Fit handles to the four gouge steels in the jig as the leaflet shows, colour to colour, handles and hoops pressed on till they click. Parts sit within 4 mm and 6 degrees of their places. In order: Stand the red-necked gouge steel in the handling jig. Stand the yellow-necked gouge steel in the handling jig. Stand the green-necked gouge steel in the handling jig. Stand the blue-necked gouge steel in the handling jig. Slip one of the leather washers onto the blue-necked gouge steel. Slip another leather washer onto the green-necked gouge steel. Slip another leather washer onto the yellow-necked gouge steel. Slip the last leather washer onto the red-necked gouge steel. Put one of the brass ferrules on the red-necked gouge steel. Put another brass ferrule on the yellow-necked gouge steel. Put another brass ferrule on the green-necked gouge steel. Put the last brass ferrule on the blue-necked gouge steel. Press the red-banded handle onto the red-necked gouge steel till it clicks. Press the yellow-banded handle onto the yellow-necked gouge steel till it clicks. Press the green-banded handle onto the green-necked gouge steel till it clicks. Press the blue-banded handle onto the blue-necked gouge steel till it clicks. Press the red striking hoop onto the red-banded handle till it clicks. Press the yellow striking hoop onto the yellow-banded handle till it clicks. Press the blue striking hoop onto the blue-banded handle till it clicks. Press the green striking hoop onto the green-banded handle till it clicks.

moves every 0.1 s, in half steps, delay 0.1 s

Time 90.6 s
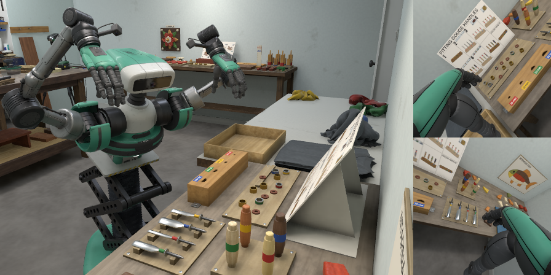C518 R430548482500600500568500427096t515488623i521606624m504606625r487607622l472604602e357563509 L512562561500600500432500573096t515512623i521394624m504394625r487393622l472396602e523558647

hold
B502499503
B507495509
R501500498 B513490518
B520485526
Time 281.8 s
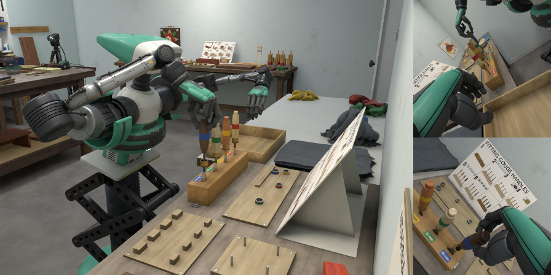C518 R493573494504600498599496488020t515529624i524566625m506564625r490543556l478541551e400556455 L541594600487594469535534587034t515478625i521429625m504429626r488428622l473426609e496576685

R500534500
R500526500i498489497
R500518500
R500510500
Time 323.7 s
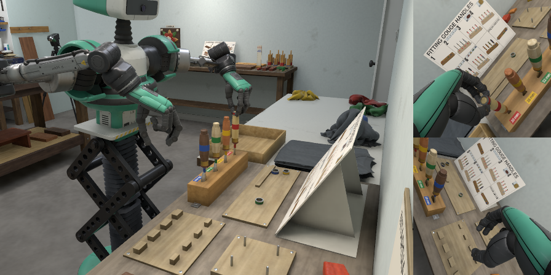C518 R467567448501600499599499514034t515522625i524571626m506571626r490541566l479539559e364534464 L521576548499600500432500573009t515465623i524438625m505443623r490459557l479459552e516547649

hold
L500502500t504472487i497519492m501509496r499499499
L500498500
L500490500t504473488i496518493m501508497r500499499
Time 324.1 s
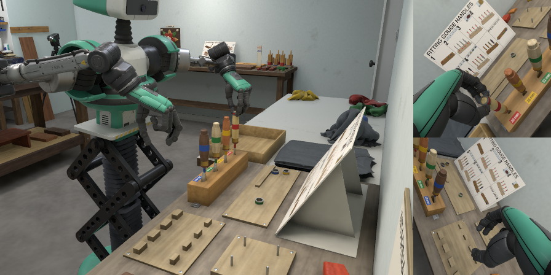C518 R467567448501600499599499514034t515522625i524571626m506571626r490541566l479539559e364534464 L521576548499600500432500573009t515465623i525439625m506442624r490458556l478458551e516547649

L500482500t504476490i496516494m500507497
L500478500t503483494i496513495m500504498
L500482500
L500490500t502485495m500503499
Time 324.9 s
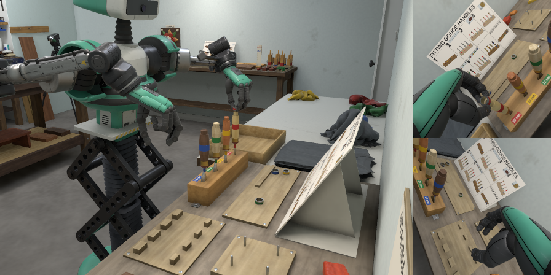C518 R467567448501600499599499514034t515522625i524571626m506571626r490541566l479539559e364534464 L521572548499600500432499573010t515466624i525438625m505442624r490457556l478458551e516546648

L500496500t503478491m500507497
L500490500
L499486502m501506497
L501486503
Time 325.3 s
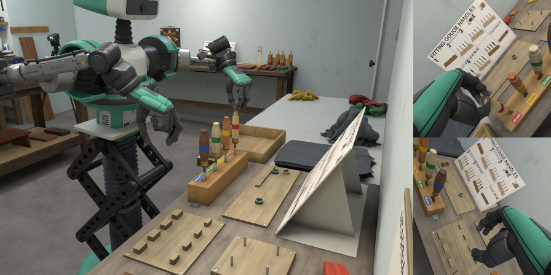C518 R467567448501600499599499514034t515522625i524571626m506571626r490541566l479539559e364534464 L521570548499600500432499573010t515465623i524438625m505442624r490457556l478458551e517545648

hold
L500498500
Lt503479492
hold
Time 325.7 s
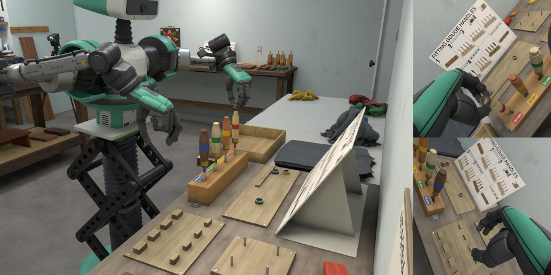C518 R467567448501600499599499514034t515522625i524571626m506571626r490541566l479539559e364534464 L521569548499600500432499573010t515465623i524438625m506442624r490457556l478458551e517545648

L500504500
L497514501498500499500
L497518501t502480492m500505498
L499516502498500499500
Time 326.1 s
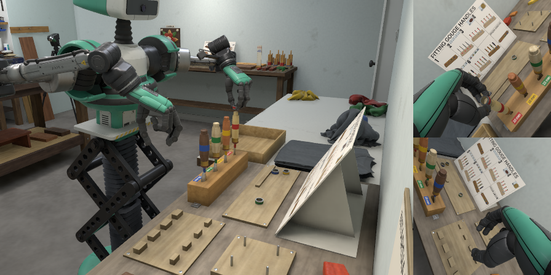C518 R467567448501600499599499514034t515522625i524571626m506571626r490541566l479539559e364534464 L521572548499600499432500573010t516466624i524438625m506442624r490457556l478458551e516546649

L499514502
L500510500
L500506500
L500504500
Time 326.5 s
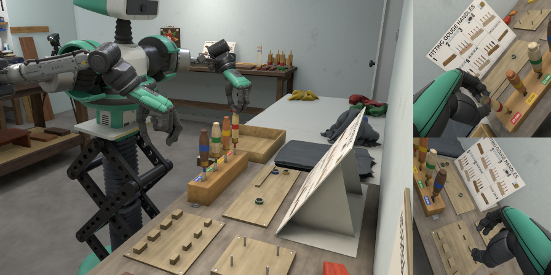C518 R467567448501600499599499514034t515522625i524571626m506571626r490541566l479539559e364534464 L521574548499600498432501573010t516466624i524438625m506442624r490457556l478458551e516547649

hold
hold
hold
L500504500t501489496i498509497m500503499
L500508500t500499500i500501500m500501500e499496502
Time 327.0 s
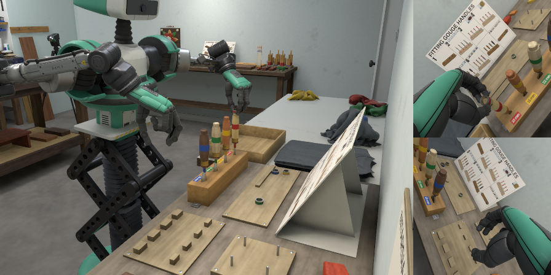C518 R467567448501600499599499514034t515522625i524571626m506571626r490541566l479539559e364534464 L521575548499600498432501573011t515466624i524438625m506442624r490457556l478458551e516547650

L500502500t500501500i500499500m500499500
L499494502t500501500i500498500m500498500
L500492500t500501500i500498500m500497500
L500496500t500501500i500498500
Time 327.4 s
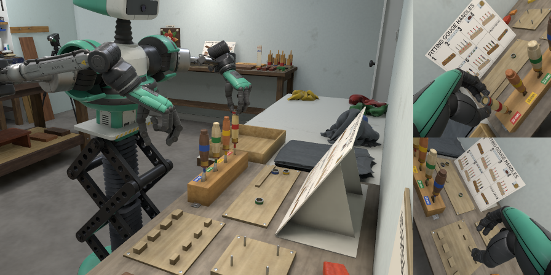C518 R467567448501600499599499514034t515522625i524571626m506571626r490541566l479539559e364534464 L521575548499600499432501573016t515468624i525435626m506440625r490457556l478458551e516546650

Lm500498500
Lt500501500i499500500m500498500r500501502l500501501
Lt500502500m500498500r500502504l500501503
Lr500503504l500501503
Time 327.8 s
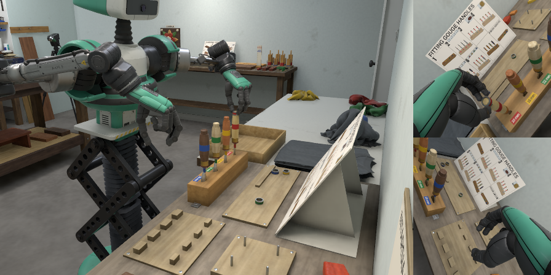C518 R467567448501600499599499514034t515522625i524571626m506571626r490541566l479539559e364534464 L521575548499600499432501573019t515470624i524434626m506437625r490458558l478459552e516546650

Li500501500m500498501r500501505l501502506
Ll500500503
L499500497r500501503l500500503
L500498496r500500502
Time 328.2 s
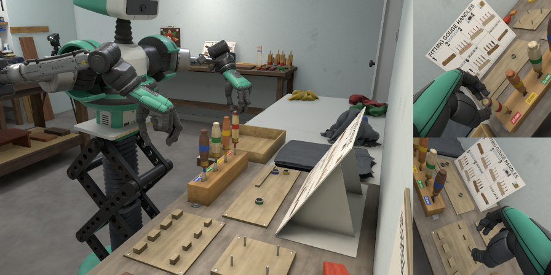C518 R467567448501600499599499514034t515522625i524571626m506571626r490541566l479539559e364534464 L521575548499600498432501573020t515471624i524435626m506435625r490460563l478460557e516546650

L500498496r500500502l501501503
Lr500500502l501500501
Lr500500502l501500501
hold
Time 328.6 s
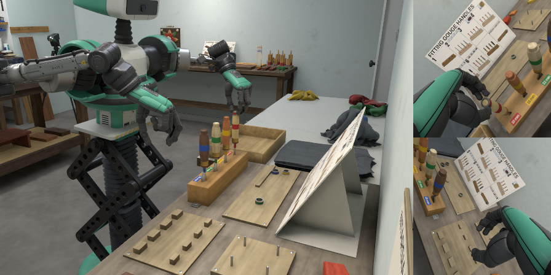C518 R467567448501600499599499514034t515522625i524571626m506571626r490541566l479539559e364534464 L521574548499600499432501573020t515471624i524435626m506435625r490460566l479461559e516546649

Li500503500m500501500
Lt500496501i500507500m500505500
hold
Lt500496500m500505499
Lt501490497i499506498m500504498r500500499
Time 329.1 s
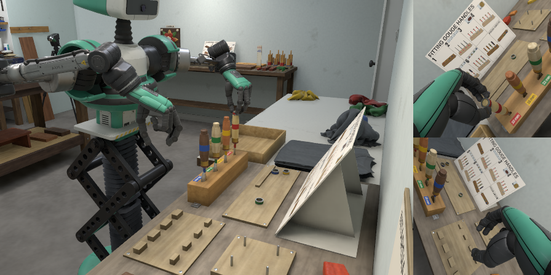C518 R467567448501600499599499514034t515522625i524571626m506571626r490541566l479539559e364534464 L521574548499600498432501573015t515470625i524440626m506439626r490460566l479461559e516546649

Lt502477491i498512495m500509495r500500497l500500497
Lt503471487i497515493m499512493
L500506500t503473488i497514494m499512494r500500497
L500516500t504470488i496517494m499514494r500500497l501500498
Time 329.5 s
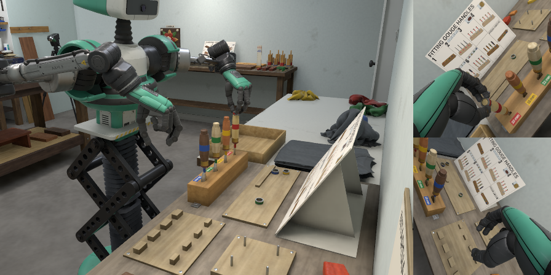C518 R467567448501600499599499514034t515522625i524571626m506571626r490541566l479539559e364534464 L521575548499600498432501573011t515467624i524441625m505440624r490460563l479461557e516547649

L500522500t505465483i496520491m500517492r500500497l501499498
L499528502t504466484i496520492m500516493r500500497l500499498
L500530500t504468485i496518492m500515493r500500497l500500498
Lt504470487i496516494m499514494r500499497l500500498
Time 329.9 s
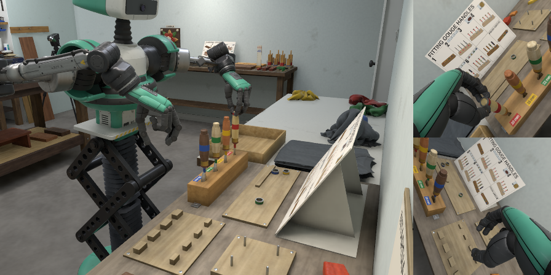C518 R467566448501600499599499514034t515522625i524571626m506571626r490541566l479539559e364534464 L521576547500600497432502573010t514467624i524442625m505441624r491460559l479460554e516548650

L500514500t504471488m500513495l500499498
L499502502t504472488i496515494l500499498
L500498500t504474489m501512495r499499499
L500500500t504476491i496514495m500511495l500499499
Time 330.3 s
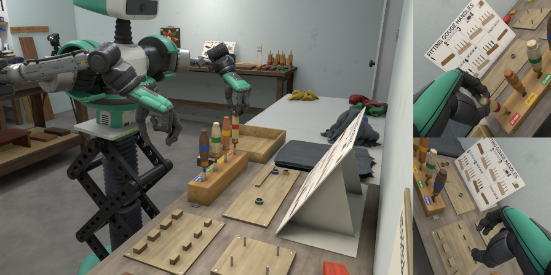C518 R467567448501600499599499514034t515522625i524571626m506571626r490541566l479539559e364534464 L521576548500600498432501573011t514467624i524441626m506441625r490459557l479459552e516548649

Lt504477492i497513495r499499499
Lt504478492m500510495r500498499
Lt503480493i497512496m500509496
L500500500t502486496i498509497m500506497
L500494500t502485495m500507497
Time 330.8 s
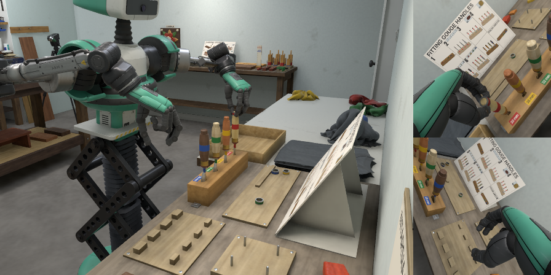C518 R467567448501600499599499514034t515522625i524571626m506571626r490541566l479539559e364534464 L521576548500600498432501573011t514467624i524441626m506441625r490457556l478458551e516547649

L500486500
L500478500
L500476500t502484495i498510496
L500484500
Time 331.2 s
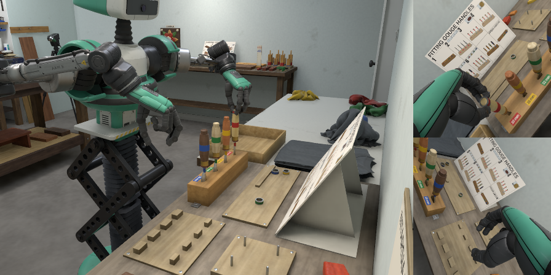C518 R467567448501600499599499514034t515522625i524571626m506571626r490541566l479539559e364534464 L521573548499600498432501573012t514468624i525441626m506441625r490457556l478458551e516546649

L500492500t503482494i497511496m500508496
Lt503478492i497512496m500510496
Lt504476491i497513495m500511495
L499500502t503478492i497512496m500510496
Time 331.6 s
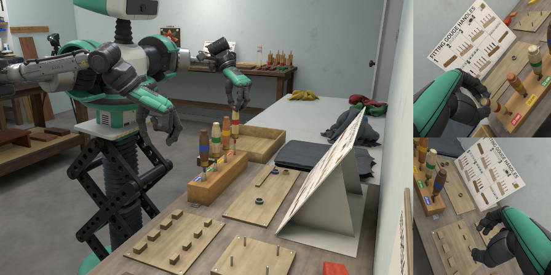C518 R467567448501600499599499514034t515522625i524571626m506571626r490541566l479539559e364534464 L521572548499600499432501573011t514468624i525441626m506441625r490457556l478458551e516546648

L499512502t501491497i498505498m500504498
L500528504t500501500i500499500m499500500
L501524503t500501500i500499500m500499500
L501510503t500501500i500498500m500498500
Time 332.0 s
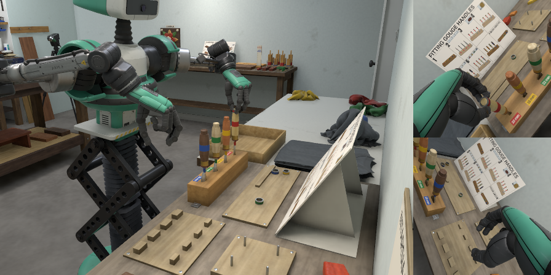C518 R467567448501600499599499514034t515522625i524571626m506571626r490541566l479539559e364534464 L521576548499600499432501573014t514469624i525440626m506440625r490457556l478458551e516548650

Lt500502500i500498500m500497500
L500498500t500504500i500495500m500495500
L500478500t501508500i499490499m500491500r500501502l500500503
L503454499t501506500i499492499m500493500r500502506l501502505
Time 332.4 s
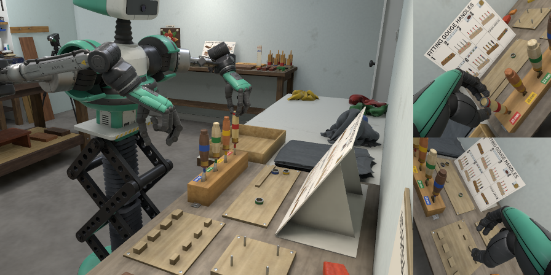C518 R467567448501600499599499514034t515522625i524571626m506571626r490541566l479539559e364534464 L521576548499600499432501573022t514473624i525436626m506435625r490457556l478458551e516547649

L520450494500502500500t501503500r500501504l501502506e506474487
L543462486500504500500i500499500r500503504
L570496478500506500500r500502503l500500502
L588530473500506500500r500501503l500500502
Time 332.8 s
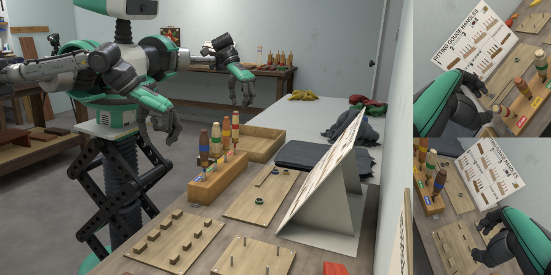C518 R467567448501600499599499514034t515522625i524571626m506571626r490541566l479539559e364534464 L527567546499600499433501574032t515477624i524429625m506430625r490460562l479460557e517544646

L593560471501508498500r500500502
L591574472501508498500r500500502
L583584475501508498500r500499502l500501501
L575590478499508497500e500528476
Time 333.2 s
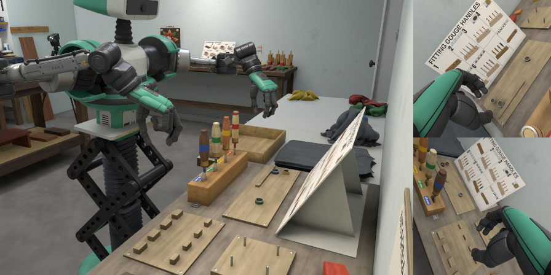C518 R467567448501600499599499514034t515522625i524571626m506571626r490541566l479539559e364534464 L547580540499600500438499578032t515477624i524429625m506430625r490461565l479460559e518550640

L568596479499508497500e498528475
L560600482499508497500
L550604485499508497500
L538606488499506497500
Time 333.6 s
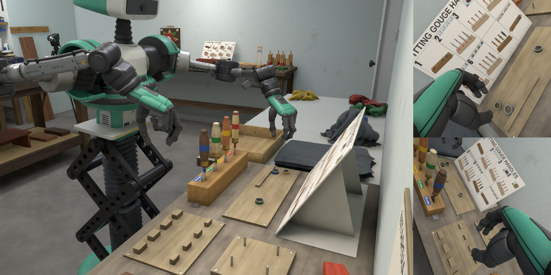C518 R467567448501600499599499514034t515522625i524571626m506571626r490541566l479539559e364534464 L562603536499600501443499582032t515477624i524429625m506430625r490460566l478461560e517557634

L523592493501504498500
L512570497
L504540500
hold
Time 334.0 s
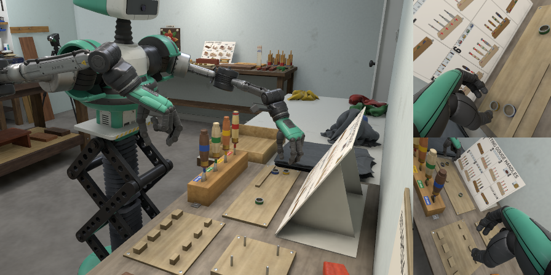C518 R467567448501600499599499514034t515522625i524571626m506571626r490541566l479539559e364534464 L565617535500600501445499584032t515477624i524429625m506430625r490460566l478461560e515562630

L497502501498500499500
hold
L500502500
L500514500
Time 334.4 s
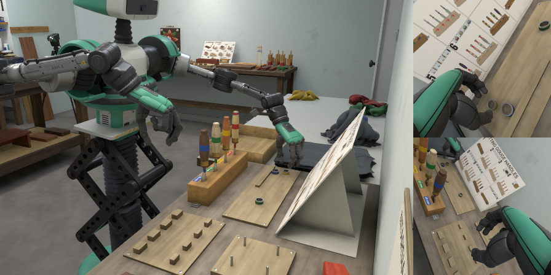C518 R467567448501600499599499514034t515522625i524571626m506571626r490541566l479539559e364534464 L565618535500600501445500584032t515477624i524429625m506430625r490460566l478461560e515563631

L500530500500502500500
L500536500
L500530500e500506496
L500518500
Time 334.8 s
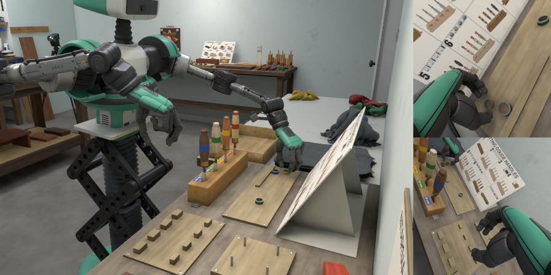C518 R467567448501600499599499514034t515522625i524571626m506571626r490541566l479539559e364534464 L565624535500600501446499584032t515477624i524429625m506430625r490460566l478461560e515565629

hold
hold
hold
Lt500498500i500501500m500501500
Lt500495500i500506500m500504500
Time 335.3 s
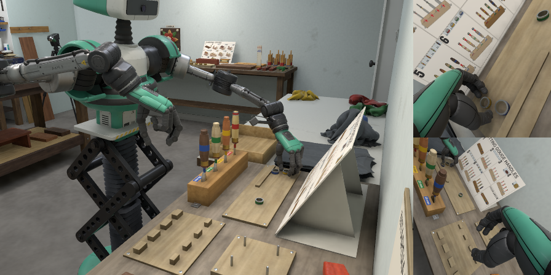C518 R467567448501600499599499514034t515522625i524571626m506571626r490541566l479539559e364534464 L565626534500600501446500584032t515477624i524430625m506430625r490460566l478461560e515565629

Li500507500
Lt500496500i500504500m500504500
Lt500496500i500504500m500504500
Lt500496500i500503500m501504500
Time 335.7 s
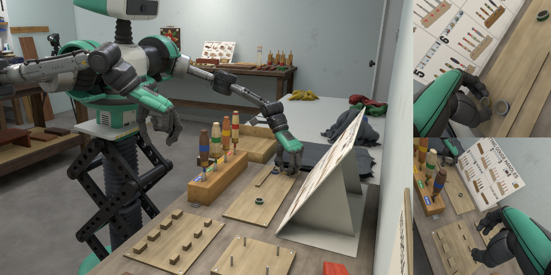C518 R467567448501600499599499514034t515522625i524571626m506571626r490541566l479539559e364534464 L565626534500600501446500584020t515471624i524436625m506435625r490460566l478461560e515565629

Lt500499500i500501500m501500500
Lt501487496i499506498m500505498r500500498l501500498
Lt502481493i498509497m499508496r500500497
L497482501t502486496i498507498m499506498r500500497l501500497
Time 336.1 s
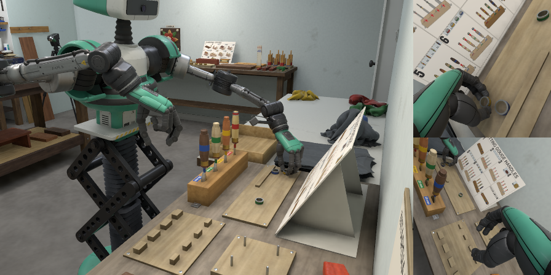C518 R467567448501600499599499514034t515522625i524571626m506571626r490541566l479539559e364534464 L565626534500600501446500584015t515467623i524438625m506437624r490460564l479461558e515565629

L491458500t502486495i498509497m500507497r500500497
L477428499t502483494i498510496m500508497r500500497l501500497
L456408496t502482494r500500497
L441400496t503480492i499512496m500509496r500500497l500500498
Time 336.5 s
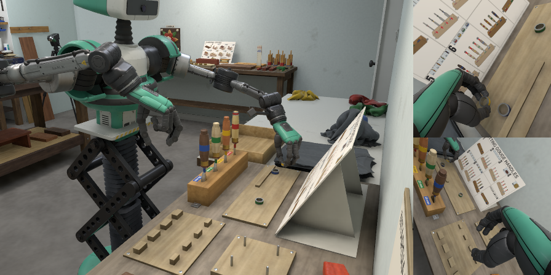C518 R467567448501600499599499514034t515522625i524571626m506571626r490541566l479539559e364534464 L559610534501600500446500584014t515467623i523438625m506437624r491460560l479461555e516561633

L431400494t503477491i498513496m500511496r500500497l500500498e509462519
L426404494t503476490m499511495l500500498
L422406494t503477491r499499498l500499498
L420408494t503479492
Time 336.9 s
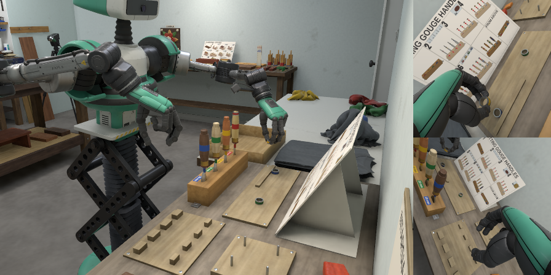C518 R467567448501600500599499514034t515522625i524571626m506571626r490541566l479539559e364534464 L545592533501600500445500584013t514466623i523438625m505437624r490460558l479460552e517554637

L416410492t503481493i499512496m500510496l500499499
L412414492t503481493i499511496m501509496r500498499l500499499
L409418493t503482494m501508497e506462481
L409430493502500501500t502483494i498510497l500499499
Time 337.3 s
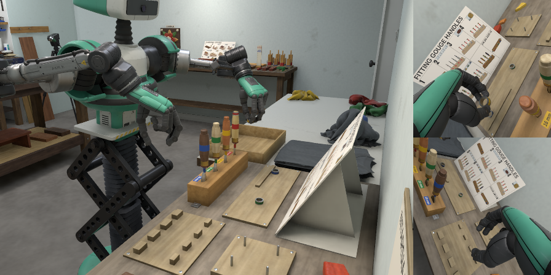C518 R467567448501600499599499514034t515522625i524571626m506571626r490541566l479539559e364534464 L527574531501600500445501584014t515467623i524438625m506438624r490458556l478459551e519547635

L412448492t502484494i498509497r500499499
L433482495m499507497
L460512498t502485495
L481522498t502486495i498508497
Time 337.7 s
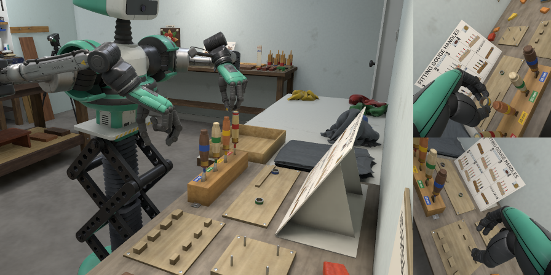C518 R467567448501600499599499514034t515522625i524571626m506571626r490541566l479539559e364534464 L513569530501600500445500584014t514467623i524438625m506437624r490457556l478458551e519545631

hold
Lt503485495i498509497
Lt503482494i499510497m500508497
Lt503480493i499511496m500509496
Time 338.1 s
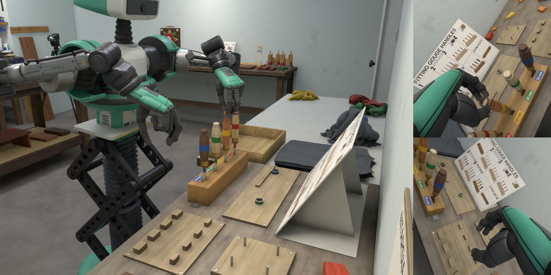C518 R467567448501600499599499514034t515522625i524571626m506571626r490541566l479539559e364534464 L512570530500600500445500584014t515467623i524438625m506438624r490457556l478458551e519545630

L498504499501500503500t503479493i498512496m500510496
L497510501500500504500t503480493
L499514502
L499514502499500502500t502481493m500509496
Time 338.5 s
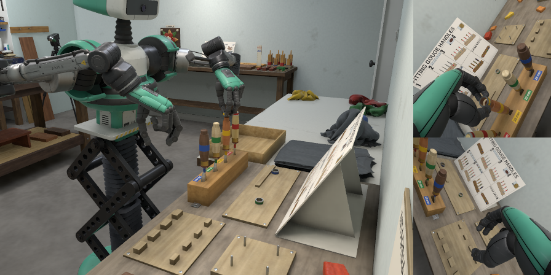C518 R467567448501600499599499514034t515522625i524571626m506571626r490541566l479539559e364534464 L512572530498600500445499584014t515467623i524438625m506438624r490457556l478458551e519546631

L500512500t502482494i498511497m500509497
L500510500
Lt502484495i498510497m500508497
Lt502485495i499509497m500507497
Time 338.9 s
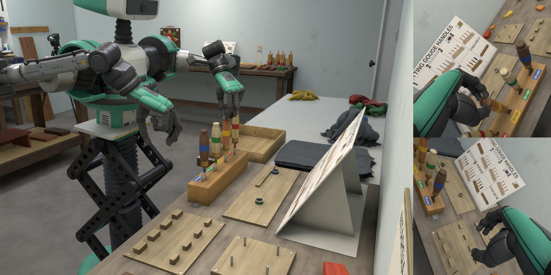C518 R467567448501600499599499514034t515522625i524571626m506571626r490541566l479539559e364534464 L512574530498600500445499584014t514467624i523439625m506438625r490457556l478458551e519547631

Lt502487496i499508497m500506498
Lt502488497m500505498
L500500500t502490497i499506498m500504498
L500504500t501495499i499502499m500502499
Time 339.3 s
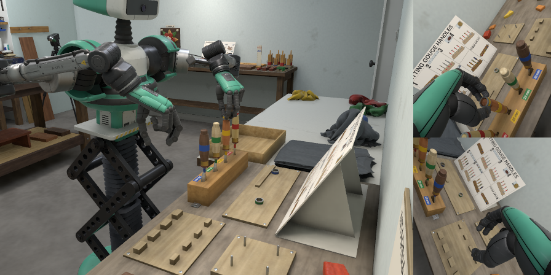C518 R467567448501600499599499514034t515522625i524571626m506571626r490541566l479539559e364534464 L512574530498600500445499584014t514468624i524439625m506438625r490457556l478458551e519547631

L500506500t500499500i500499500m500499500
Lt500501500i500499500m500499500
L500498500t500501499i500498500m500498500
Lt500501499
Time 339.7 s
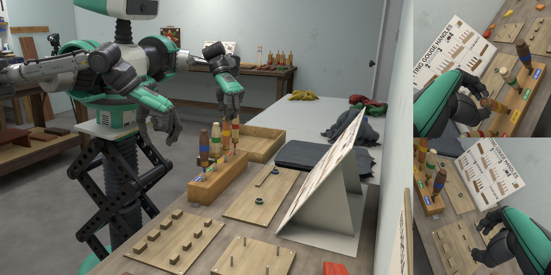C518 R467567448501600499599499514034t515522625i524571626m506571626r490541566l479539559e364534464 L512575530498600500445499584018t514470624i524437625m506436625r490457556l478458551e519548631

hold
hold
Li500499500r500501504l500501503
Lt501501501i500501500r500503510l501503509
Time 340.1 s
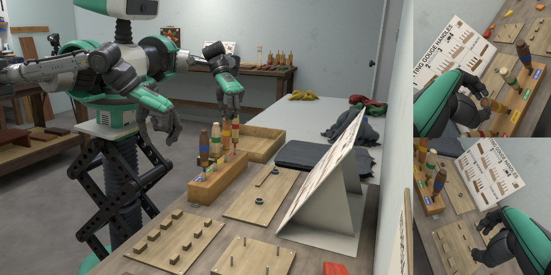C518 R467567448501600499599499514034t515522625i524571626m506571626r490541566l479539559e364534464 L512575530498600500445499584020t514470623i524436625m506435625r490458557l478459551e519548631

Lt501498501i500504500m500504500
Lm500504501r500501506
Lt500496500i500504500
Lt500496499i499501500m500501499
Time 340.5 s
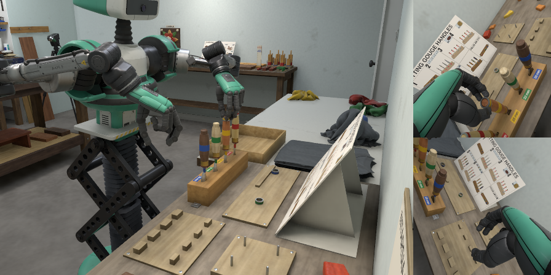C518 R467567448501600499599499514034t515522625i524571626m506571626r490541566l479539559e364534464 L512575530498600500445499584017t515470625i524439625m506438626r490460566l479461560e519548631

L502500501t502481494i498508498m500508496r500499498l500499498
Lt504468486i497515494m500514492r500500497l501500497
Lt505464482i497518492m499517491r500500497l501500497
Lt504466483i497519492r500500497l501500497
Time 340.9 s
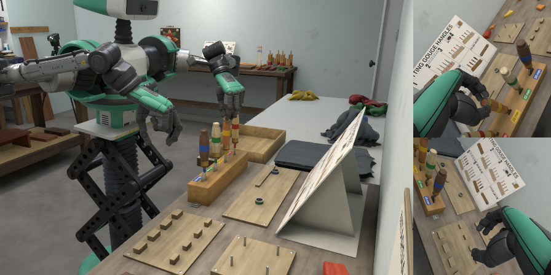C518 R467567448501600499599499514034t515522625i524571626m506571626r490541566l479539559e364534464 L512575530498600500445499584013t515466623i523439625m506438625r490460563l479461557e519548631

L500506500t504465483i497520492m499519491r500500497
L498516499t504466484r500500497l500500498
L497524501t504467484m500518491r500500497l500500498
L499530502t503469485i498518492m500516492l500499498
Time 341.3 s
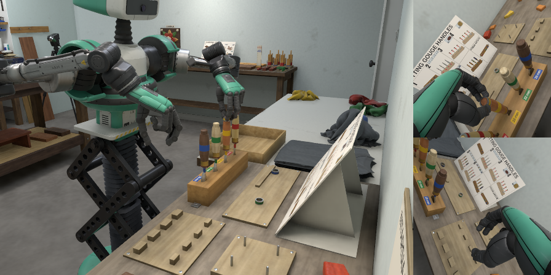C518 R467566448501600499599499514034t515522625i524571626m506571626r490541566l479539559e364534464 L512576530499600499445500584012t515466624i523439625m505439624r490460560l479461554e519548631

L501528503t503470487i498517493m501516493r500499497l500499498
Lt503469486i497516494m501514494
L499514502t503468486l500499499
L499504502r499499499l500499499
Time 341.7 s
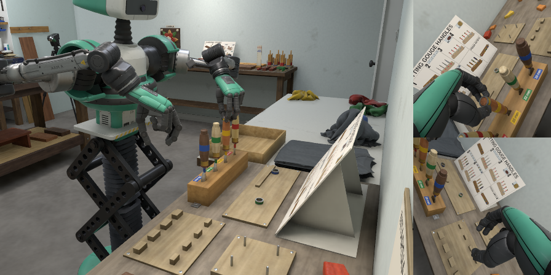C518 R467567448501600499599499514034t515522625i524571626m506571626r490541566l479539559e364534464 L512576530499600499445500584012t516467624i524440625m505440623r491459557l479460552e519549632

L500502500
hold
Lt503470487i497516494r500498499l500499499
hold
hold
